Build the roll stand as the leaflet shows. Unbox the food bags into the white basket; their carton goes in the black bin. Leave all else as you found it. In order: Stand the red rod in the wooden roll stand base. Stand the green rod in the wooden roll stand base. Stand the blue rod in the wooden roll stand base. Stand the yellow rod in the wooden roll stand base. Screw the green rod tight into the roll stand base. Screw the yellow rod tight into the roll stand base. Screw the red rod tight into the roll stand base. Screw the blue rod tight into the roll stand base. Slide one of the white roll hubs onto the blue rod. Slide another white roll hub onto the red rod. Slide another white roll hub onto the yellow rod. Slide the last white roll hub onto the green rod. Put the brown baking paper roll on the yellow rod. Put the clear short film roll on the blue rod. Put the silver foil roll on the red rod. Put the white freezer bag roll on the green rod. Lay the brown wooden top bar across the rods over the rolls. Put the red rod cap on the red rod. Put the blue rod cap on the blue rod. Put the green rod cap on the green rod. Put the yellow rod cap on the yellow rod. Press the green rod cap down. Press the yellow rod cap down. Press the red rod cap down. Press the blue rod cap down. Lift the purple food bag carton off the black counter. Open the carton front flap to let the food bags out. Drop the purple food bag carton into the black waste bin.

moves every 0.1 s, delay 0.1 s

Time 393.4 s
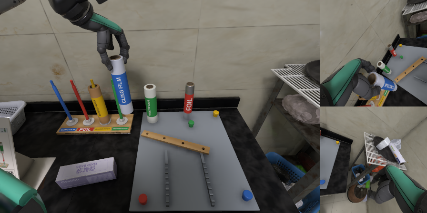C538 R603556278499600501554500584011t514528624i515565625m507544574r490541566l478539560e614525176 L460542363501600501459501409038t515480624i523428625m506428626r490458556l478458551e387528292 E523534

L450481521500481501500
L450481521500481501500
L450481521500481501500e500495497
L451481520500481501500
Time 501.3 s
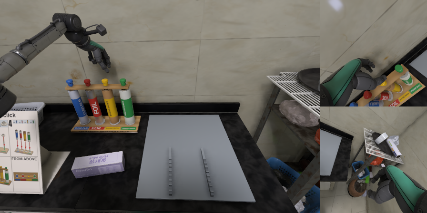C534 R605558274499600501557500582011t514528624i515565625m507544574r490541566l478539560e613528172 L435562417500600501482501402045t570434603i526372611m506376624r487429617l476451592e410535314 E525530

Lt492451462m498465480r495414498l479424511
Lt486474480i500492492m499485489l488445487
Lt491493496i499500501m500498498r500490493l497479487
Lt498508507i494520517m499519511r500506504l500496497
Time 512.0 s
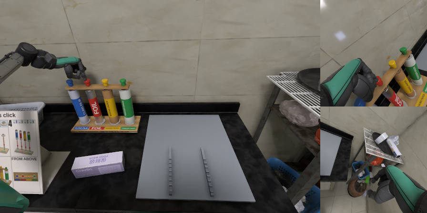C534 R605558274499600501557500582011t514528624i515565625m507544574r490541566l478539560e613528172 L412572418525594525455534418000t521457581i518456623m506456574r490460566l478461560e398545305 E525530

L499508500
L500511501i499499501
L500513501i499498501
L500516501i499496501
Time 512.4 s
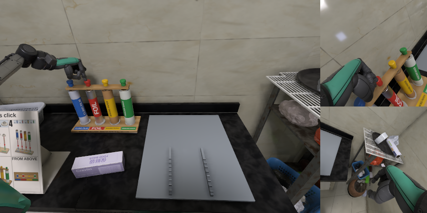C534 R605558274499600501557500582011t514528624i515565625m507544574r490541566l478539560e612528173 L412572418526593526455535418000t521456580i517454624m506456574r490460566l478461560e398545306 E525530

L499519502i499495501
L500521503
L500523504i498495502
L499504504499500500500i499498501
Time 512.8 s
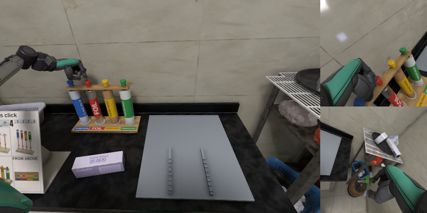C534 R605558275499600501557500582011t514528624i515565625m507544574r490541566l478539560e612528174 L412572418526593527455537418000t521456580i517451624m506456574r490460566l478461560e397545306 E525530

L499503504498500501500i499499501
hold
hold
Li500499500
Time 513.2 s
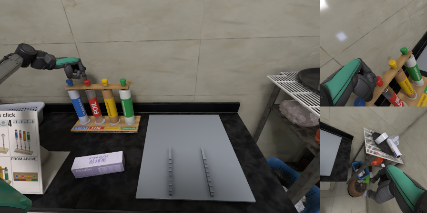C534 R605558274499600501557500582011t514528624i515565625m507544574r490541566l478539560e612528172 L412572418526593526455535418000t521456580i517452625m506456574r490460566l478461560e397545305 E525530

hold
L500502501
L500496501499501501500i499497501
L498490500i499497501
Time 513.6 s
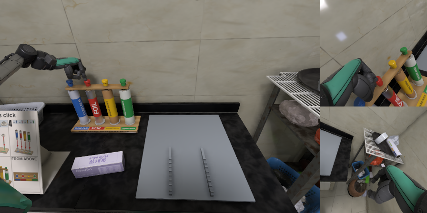C534 R605558274499600501557500582011t514528624i515565625m507544574r490541566l478539560e613528172 L412571418525594525454534418000t521456580i517452625m506456574r490460566l478461560e398545305 E525530

L487487500i499498501
L475489501i500501500
L473494501
L478498501
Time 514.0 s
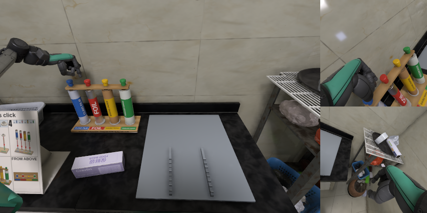C534 R605558274499600501557500582011t514528624i515565625m507544574r490541566l478539560e613528172 L405568418525593525454534418000t521456580i517452625m506456574r490460566l478461560e403542309 E525530

L481499502500499500500
L485499500e528477519
Le522481513
Le510491505
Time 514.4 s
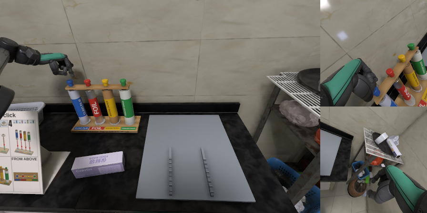C534 R605558274499600501557500582011t514528624i515565625m507544574r490541566l478539560e613528172 L399568418526593525455535418000t521456580i517453624m506456574r490460566l478461560e411536315 E525530

L499501499500500501500e503498502
hold
hold
hold
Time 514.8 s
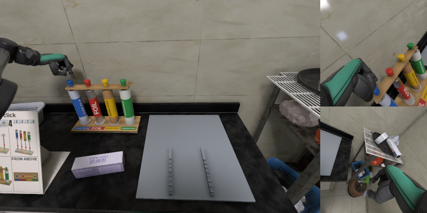C534 R605558274499600501557500582011t514528624i515565625m507544574r490541566l478539560e613528172 L399568418525594525454534418000t521456580i517453624m506456574r490460566l478461560e412535315 E525530

L501495500
L501490499e495502497
L501485499e496498497
L499484498e502491500
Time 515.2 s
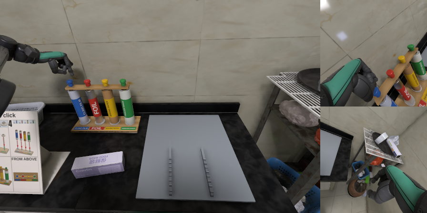C534 R605558274499600501557500582011t514528624i515565625m507544574r490541566l478539560e613528172 L399564418525594525454534418000t521456580i517453624m506456574r490460566l478461560e411535314 E525530

L500488499e506489502
hold
hold
hold
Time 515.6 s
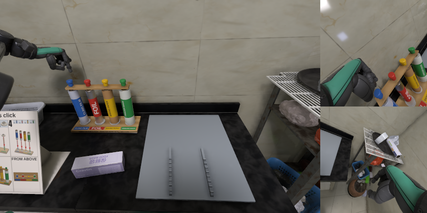C534 R605558274499600501557500582011t514528624i515565625m507544574r490541566l478539560e613528172 L399562418525594525454534418000t521456580i517453624m506456574r490460566l478461560e412532315 E525530

L499500500
hold
L500500500
L503502500498499500500
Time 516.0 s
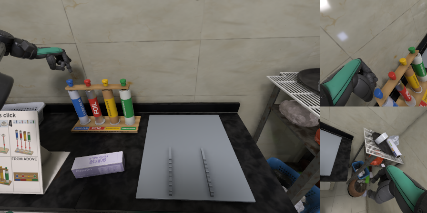C534 R605558274499600501557500582011t514528624i515565625m507544574r490541566l478539560e613528172 L399562418525594525454534418000t521456580i517453624m506456574r490460566l478461560e412532315 E525530

L505505501495498500500e498505500
L508509502493496501500e495512498
L508512502491493502500e494517497
L508511503490490502500e494518496
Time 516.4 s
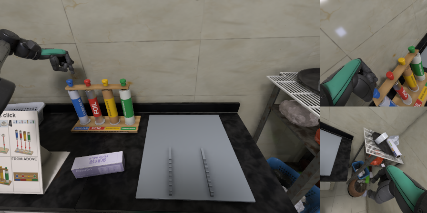C534 R605558274499600501557500582011t514528624i515565625m507544574r490541566l478539560e613528172 L402565418522596517459526413000t521456580i517453624m506456574r490460566l478461560e411536314 E525530

L505507503491486503500e492521495
L501502502493482503500e490523493
L496496501496479504500e490523492
L491489500500477504500e489522490
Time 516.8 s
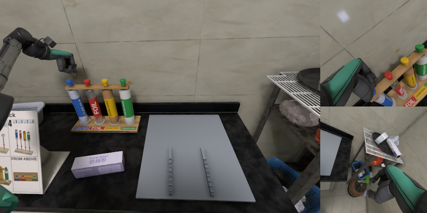C534 R605558274499600501557500582011t514528624i515565625m507544574r490541566l478539560e613528172 L401566419513598513484515402000t521456580i517453624m506456574r490460566l478461560e407545312 E525530

L488482499504476503500e488519489
L486477498507477502500e488516489
L487473497509479502500e490513490
L488473496510481502500e492511491
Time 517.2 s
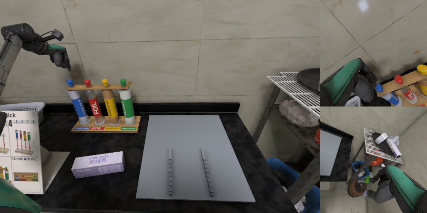C534 R605558274499600501557500582011t514528624i515565625m507544574r490541566l478539560e613528172 L395556419504596526514525404000t521456580i517453624m506456574r490460566l478461560e402551307 E525530

L491475496509485501500e493507492
L494482497507490500500e495504494
L497491498504495500500e498504497
hold
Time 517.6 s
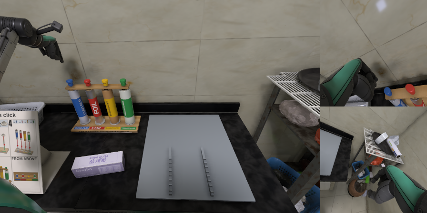C534 R605558274499600501557500582011t514528624i515565625m507544574r490541566l478539560e613528172 L393550418501594535526533409000t521456580i517453624m506456574r490460566l478461560e400554305 E525530

L500500500
hold
hold
hold
L500518500
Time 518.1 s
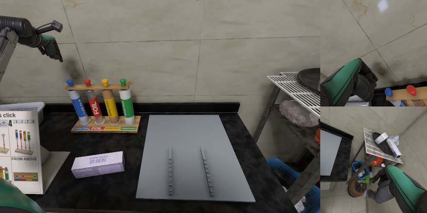C534 R605558274499600501557500582011t514528624i515565625m507544574r490541566l478539560e613528172 L393550418500594535526533409000t521456580i517453624m506456574r490460566l478461560e400554305 E525530

R500500500 L499535500
L499540500
L499533500
L500524499
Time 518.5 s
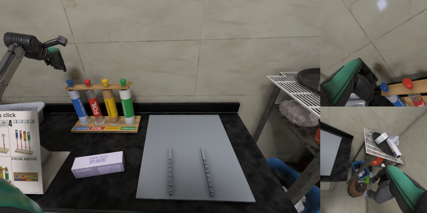C534 R605558274499600501557500582011t514528624i515565625m507544574r490541566l478539560e613528172 L393566418500594535526533409000t521456580i517453624m506456574r490460566l478461560e398560301 E525530

L501516499
L501510500
L500507500
L499504500
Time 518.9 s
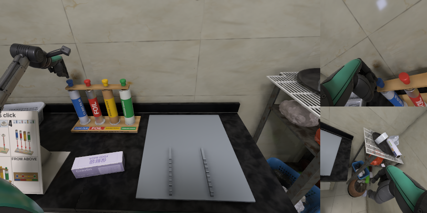C534 R605558274499600501557500582011t514528624i515565625m507544574r490541566l478539560e613528172 L393569418500594535526533409000t521456580i517453624m506456574r490460566l478461560e397562299 E525530

hold
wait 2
L501500500
L500501500
L500502500
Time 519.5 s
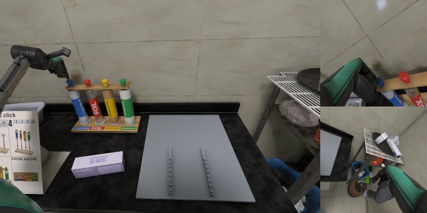C534 R605558274499600501557500582011t514528624i515565625m507544574r490541566l478539560e613528172 L393570418500594535526533409000t521456580i517453624m506456574r490460566l478461560e397562299 E525530

L500504500
L500506500
L500506500
L500506500
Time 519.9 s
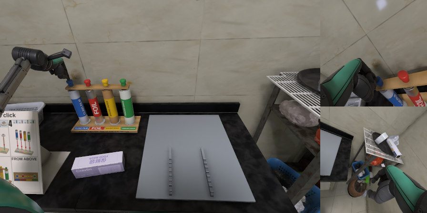C534 R605558274499600501557500582011t514528624i515565625m507544574r490541566l478539560e613528172 L393572418500594535526533409000t521456580i517453624m506456574r490460566l478461560e397563299 E525530

L500507500
L500509500
L500511501
L499514501i500499500
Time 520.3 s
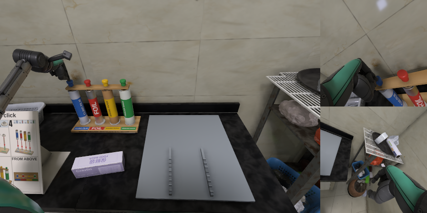C534 R605559274499600501557500582011t514528624i515565625m507544574r490541566l478539560e612528173 L392572418500593536526535410000t521456580i517452625m506456574r490460566l478461560e397564299 E525530

L499516502
L500518502i500498501
L499520502
L499522502
